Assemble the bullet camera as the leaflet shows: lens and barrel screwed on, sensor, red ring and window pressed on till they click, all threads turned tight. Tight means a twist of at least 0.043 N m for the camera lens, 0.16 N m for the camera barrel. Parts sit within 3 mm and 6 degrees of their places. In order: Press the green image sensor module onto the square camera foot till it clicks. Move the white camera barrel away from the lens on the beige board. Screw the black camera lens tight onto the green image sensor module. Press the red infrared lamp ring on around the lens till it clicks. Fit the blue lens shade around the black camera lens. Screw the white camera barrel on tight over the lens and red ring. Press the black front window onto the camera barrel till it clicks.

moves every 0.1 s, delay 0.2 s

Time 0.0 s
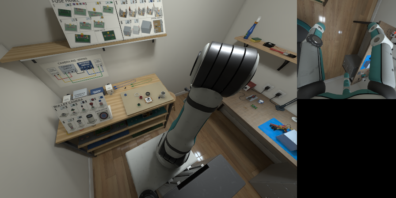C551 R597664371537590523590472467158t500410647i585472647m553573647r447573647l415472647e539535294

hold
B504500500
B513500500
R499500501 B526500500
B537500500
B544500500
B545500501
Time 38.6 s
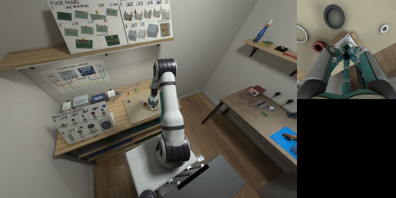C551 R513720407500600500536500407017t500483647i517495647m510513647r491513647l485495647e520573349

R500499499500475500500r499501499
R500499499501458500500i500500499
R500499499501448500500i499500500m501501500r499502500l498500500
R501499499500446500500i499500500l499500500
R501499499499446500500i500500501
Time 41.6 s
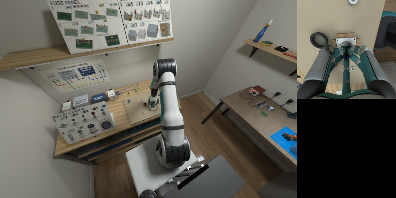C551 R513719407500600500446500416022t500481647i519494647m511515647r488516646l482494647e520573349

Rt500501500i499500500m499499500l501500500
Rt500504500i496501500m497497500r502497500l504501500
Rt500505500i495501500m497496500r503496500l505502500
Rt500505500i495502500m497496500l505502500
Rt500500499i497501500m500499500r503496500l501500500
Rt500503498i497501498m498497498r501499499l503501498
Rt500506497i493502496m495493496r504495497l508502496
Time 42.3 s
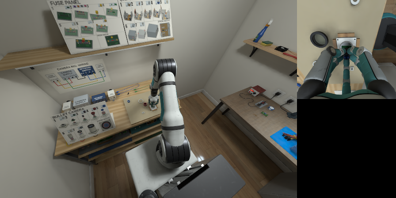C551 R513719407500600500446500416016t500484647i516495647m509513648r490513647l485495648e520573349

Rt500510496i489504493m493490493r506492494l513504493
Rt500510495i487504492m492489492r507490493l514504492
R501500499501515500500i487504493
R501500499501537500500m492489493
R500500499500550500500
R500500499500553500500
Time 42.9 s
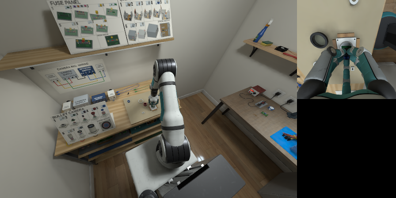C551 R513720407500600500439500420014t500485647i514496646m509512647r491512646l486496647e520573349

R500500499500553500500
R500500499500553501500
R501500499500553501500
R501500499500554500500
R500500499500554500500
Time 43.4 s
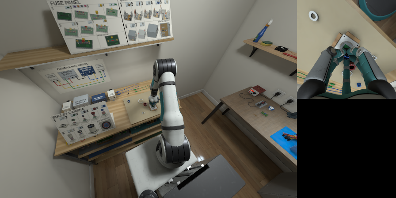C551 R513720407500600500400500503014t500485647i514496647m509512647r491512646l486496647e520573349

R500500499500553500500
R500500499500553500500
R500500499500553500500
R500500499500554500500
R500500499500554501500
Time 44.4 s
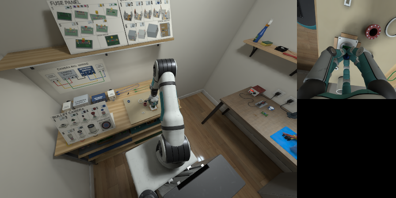C551 R512720407500600500541500591014t500485647i514496647m508512647r491512646l486496647e519573349

R500500499500553500500
R500500499500553500500
R500500499501553500500
R500500499501554500500i487502493l514502493
R500500499500554500500
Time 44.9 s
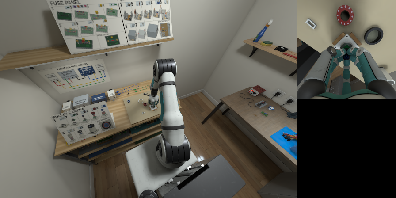C551 R513720407500600500600500507014t500485647i514496647m508512647r491512646l486496647e519573349

R501500499500553500500
R500500499500553500500
R500500499500553500500
R500500499500544500500
R500500499500523500500
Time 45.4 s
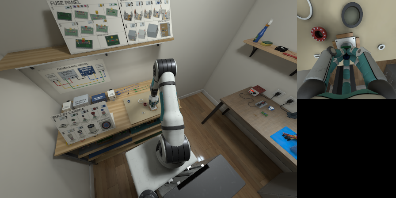C551 R513720407500600500569500428014t500485647i514495647m509512647r491512646l486496647e520573349

hold
hold
R501500499500500500500t500508496i490502494m494491494r505492495l511502494
R501499499t500503499i496501498m498497498r502497498l504501498
R500499499500498500500t500499500i501500500m500501500r500501500l499500500
R500499499501496500500
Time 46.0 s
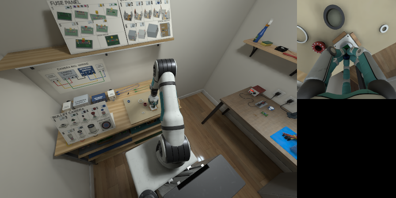C551 R513720407500600500535500406014t500485647i514495647m509512647r491512646l486496647e520573349

R500499499501493500500m500501500r500501500
R501499499500486500500t500499500i500499500m501500500r499501500l499500500
R501499499500470500500t500497500i502499500m502502500r498502500l498499500
R500500499500454500500t500497499i503498499l497499499
R500499500500447500500r499501500
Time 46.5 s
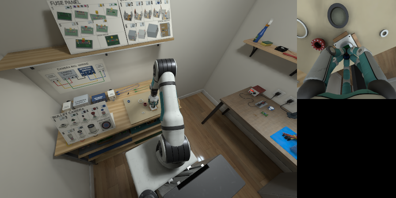C551 R513720407500600500550500413018t500483647i516495647m510514647r490514646l484495647e520573349

R501499500500445500500i501500500l498499500
R501499499500445500500
R500499499500445500500t500501500
R500499499500446500500
R501499499500446500500
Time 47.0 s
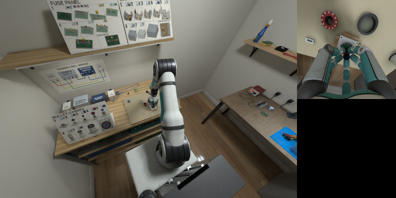C551 R513720407500600500600500503022t500480646i519494647m511516647r489515646l481494647e519573349

R501499499500445500500
R501499499500445500500
R500499499499445500500
R500499499499445500500
R500499500500445500500
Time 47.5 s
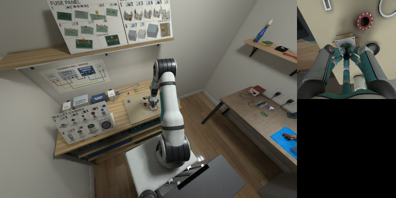C551 R513720407500600500559500580022t500481646i518494647m511516647r489515646l481494647e520573349

R501500500500445500500
R501499499500446500500
R500499499500446501500
R500499499500445501500
R501500499500445500500
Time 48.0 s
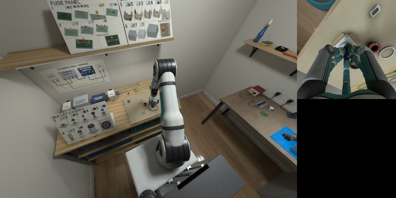C551 R513720407500600500464500593022t500481646i518494647m511516647r489515646l481494647e520573349

R501499499501445500500
R500499499501445500500
R500499499500445500500
R500499499500445500500
R501499500500446500500
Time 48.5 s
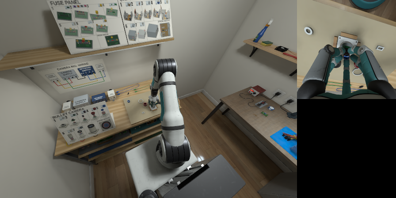C551 R513720407500600500402500519022t500481646i518494647m511516647r489515646l481494647e520573349

R501499499500446500500
R501499499500445500500
R500499499501449500500
R500499500501467500500
hold
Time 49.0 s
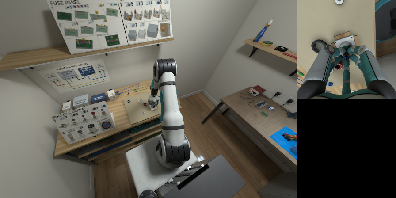C551 R513720407500600500431500428022t500481646i518494647m511516647r489515646l481494647e520573349

hold
hold
Rt500503500i496501500m497496499r502497500l504501500
R501499499500500500500t500504500i495501500m496495499r503496500l505502500
Rt500504501i495502500l506502500
Ri494502500m500500499l506502500
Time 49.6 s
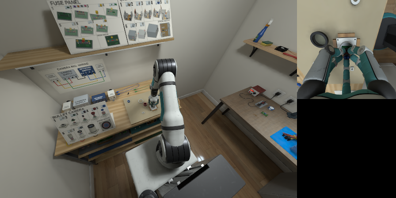C551 R513720407500600500446500416019t500483646i517495647m510514647r490514647l482494647e520573349

R500500499t500501499i497501498m498497498r502497498l504501498
Rt500505497i492503495m495492496r505493496l508502495
Rt500508495i488504492m492488493r508490493l512504492
Rt500508495i487504492m492489493r508489493l512504492
R500499499500512500500r508490493
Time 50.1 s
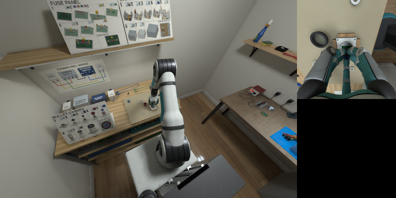C551 R513720407500600500446500416015t500485647i515495647m509512647r491512647l486495647e520573349

R501500499500533500500
R501500499500547500500i488505493
R501500499500552500500
R500500499500553500500
R500500499500554500500
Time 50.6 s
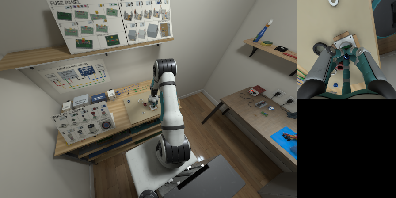C551 R513720407500600500412500452014t500485646i514495647m509512646r491512646l486495646e520573349

R500500499500554500500
R501500499500553500500
R501500499500553500500
R500500499500554500500
R500500499500554500500
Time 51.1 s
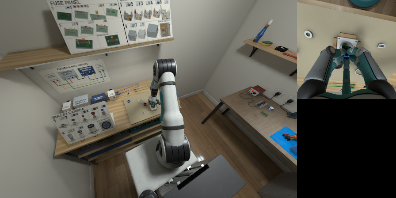C551 R513720407500600500416500554014t500485646i514495647m509512646r491512646l486495646e520573349

R500500499500553500500
R500500499500553500500
R500500499500553500500
R500500499500553500500
R500500499500554500500
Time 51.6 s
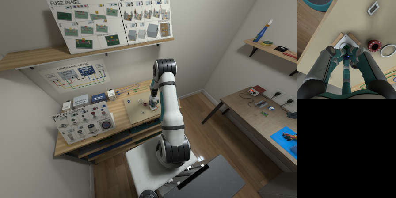C551 R513720407500600500489500599014t500485646i514495647m509512646r491512646l486495646e519573349

R500500499500554501500
R500500499500553501500
R500500499500553500500
R500500499500553500500
R500500499500553500500
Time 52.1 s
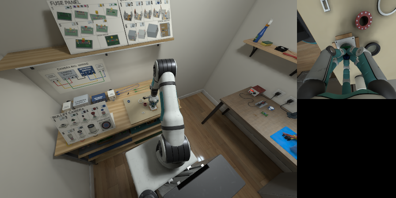C551 R513720407500600500576500564014t500485646i514495647m509512646r491512646l486495646e520573349

R500500499500554500500
R500500499500554500500
R500500499500553500500
R500500499500553500500
R500500499501554500500
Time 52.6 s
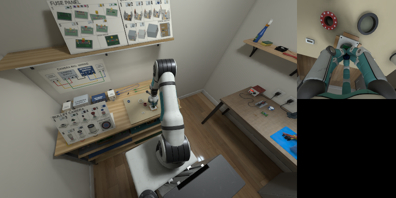C551 R513720407500600500596500472014t500485646i514495647m509512646r492512646l486496646e519573349

R500500499501554500500i488507492m491491493r506490493l511502494
R500500499500547500500
R500500499500527501500i489510493m488493494r502488494l512498495
Ri490512493m486495494r500486494l513495495
R500499499500502500500i491513493r499485494l513493494
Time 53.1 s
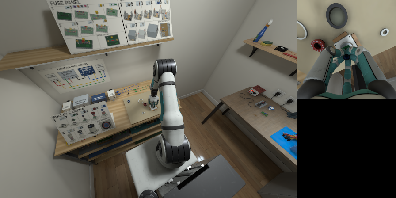C551 R513720407500600500537500407014t500485646i512492646m512509646r496514646l485500646e520574349

Rm485496493r498485494l514492494
hold
Rt500505497i493506496m492496496r502492496l508498496
R500499499t500501499i499502499m498499499r500498499l502500499
R500498499t500499500i501500500m500501500r500501500l500501500
Rm500501500r499500500l499501500
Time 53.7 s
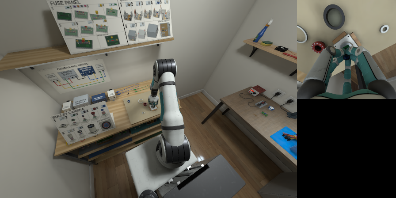C551 R513720407500600500535500406014t500485646i512491646m512509646r496515646l485497646e519573349

Rt500499500i501500500m500501500r499500500l499500500
R501498499m500501500r499500500
R501494499500498500500t500497500i504500500m501503500r497503500l497498500
R500485500500491500500t500493500i509500500m503509500r493505500l493496500
R498478500500485500500t500489500i511500500m504511500r491507500l490494500
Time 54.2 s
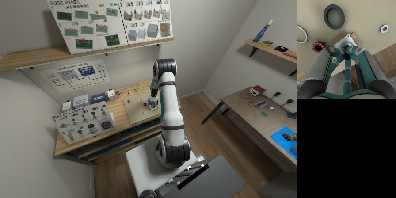C551 R513720407500600500535500406018t500483646i514490647m514510647r495516646l483498647e520573349

R494480501500482500500t500488500i512499500m505512500r490508500l488494500
R490487502500481500500t500488500i512498500m505511500r490509500l488494500
R486493504500481500500t500490500i511498500m505510500r492508500l490496500
R483495505500482500500l493497500
R480498506500482500500
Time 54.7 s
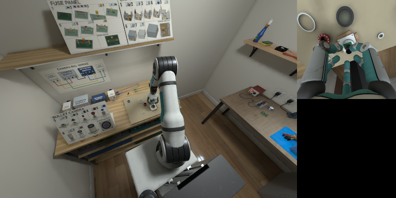C551 R509712408500600500561500421048t500467646i530490646m520525646r482526646l469491646e518569346

R479500507500482500500
R479503507500482501500
R479504507500482501500
R480504506500482500500
R482505505500483500500
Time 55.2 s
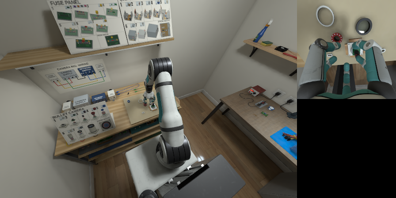C551 R500712411500600500582500442059t500462646i535489646m522530646r479530646l464489647e513571347

R486505504501486501500
R489504503501489501500
R495501501500494500500
hold
hold
